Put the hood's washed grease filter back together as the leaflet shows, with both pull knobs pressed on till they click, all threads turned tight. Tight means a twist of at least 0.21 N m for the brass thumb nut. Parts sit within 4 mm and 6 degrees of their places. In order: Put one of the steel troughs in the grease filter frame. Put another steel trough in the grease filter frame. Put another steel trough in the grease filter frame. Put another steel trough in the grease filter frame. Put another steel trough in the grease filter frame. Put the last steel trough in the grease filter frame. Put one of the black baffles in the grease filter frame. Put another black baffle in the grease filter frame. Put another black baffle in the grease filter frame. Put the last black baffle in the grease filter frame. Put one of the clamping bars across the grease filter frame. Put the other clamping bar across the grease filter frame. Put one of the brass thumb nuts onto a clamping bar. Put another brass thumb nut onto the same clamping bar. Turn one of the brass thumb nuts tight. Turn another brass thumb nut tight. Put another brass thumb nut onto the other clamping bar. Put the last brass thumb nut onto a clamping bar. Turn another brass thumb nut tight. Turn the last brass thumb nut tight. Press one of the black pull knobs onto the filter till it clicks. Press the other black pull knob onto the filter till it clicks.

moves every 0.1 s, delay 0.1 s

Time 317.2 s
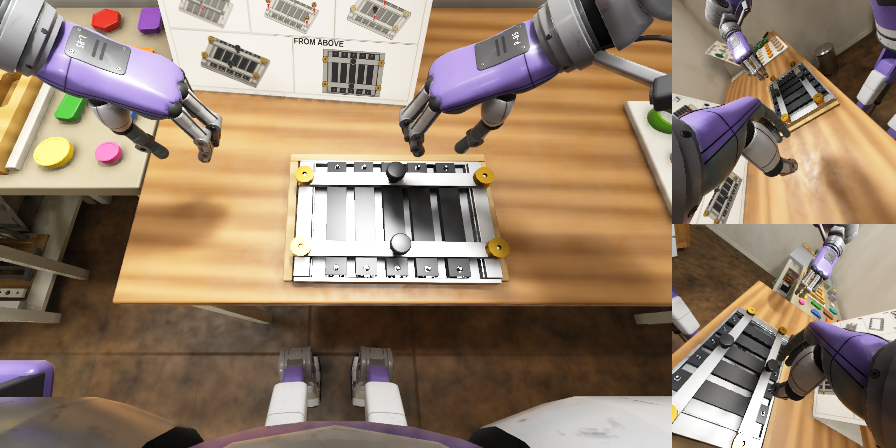C568 R536576306500600500400500508037t515521625i524572626m507573626r490540566e620526264 L455575304500600500400500494036t515479625i524428625m506428626r490460566e379518255 E500569

R552499497
R553500497
R553501496
R551501496
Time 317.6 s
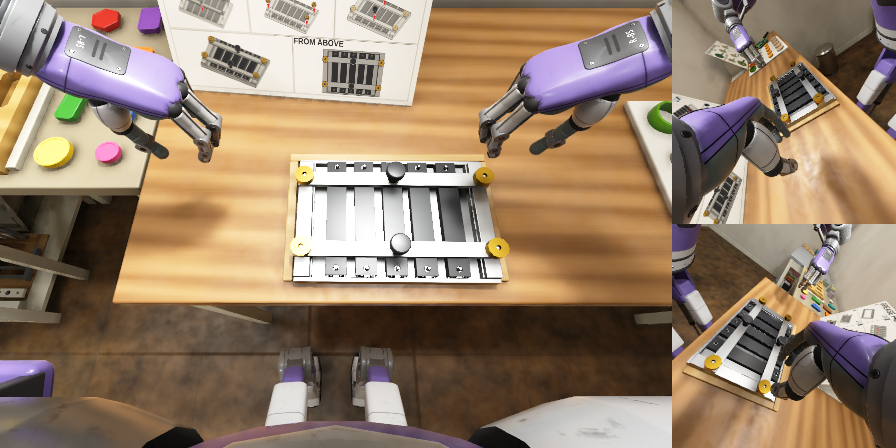C568 R559575305499600500400499508037t515521625i524572626m507573626r490540566e626524247 L455575304500600500400500494036t515479625i524428625m506428626r490460566e379518255 E500569

R552500497
R548500497
R540501497
R529501498
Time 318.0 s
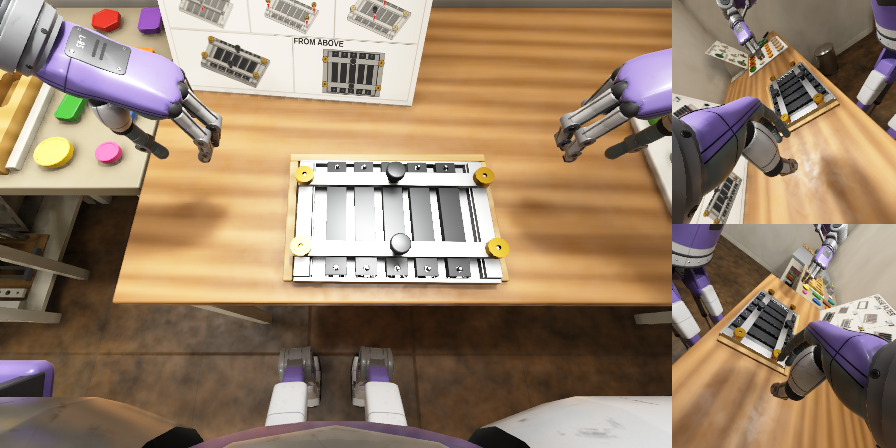C568 R581575303499600500400499508037t515521625i524572626m507573626r490540566e628522235 L455575304500600500400500494036t515479625i524428625m506428626r490460566e379518255 E500569

R519500500
R510500500
R504500500
hold
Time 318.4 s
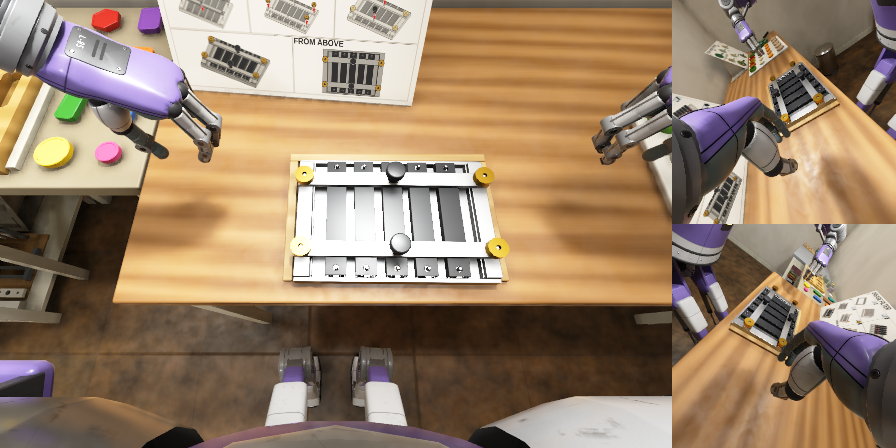C568 R590575302500600500400500508037t515521625i524572626m507573626r490540566e628521233 L455575304500600500400500494036t515479625i524428625m506428626r490460566e379518255 E500569

hold
hold
hold
hold
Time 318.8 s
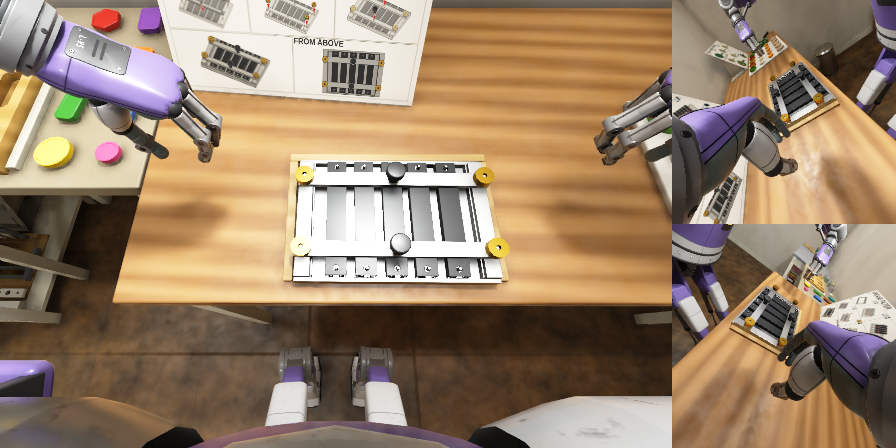C568 R591575302500600500400500508037t515521625i524572626m507573626r490540566e628521233 L455575304500600500400500494036t515479625i524428625m506428626r490460566e379518255 E500569

hold
hold
hold
hold
